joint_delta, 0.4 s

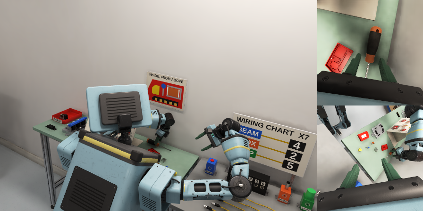R joints 132 68 -66 99 -46 94 66, 447 -288 262, 0 67 -74, 33 70 63, 60. L joints 133 -3 -109 44 96 -98 -49, 646 84 44, 1 34 -94, 100 -4 0, 47. Torso joints 335. Base. Camera -705 -630 979, 81 44 -40, 50 -86 6

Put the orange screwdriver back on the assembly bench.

R503499500498501502502500 L577522529576539440546500 T498 B500500500
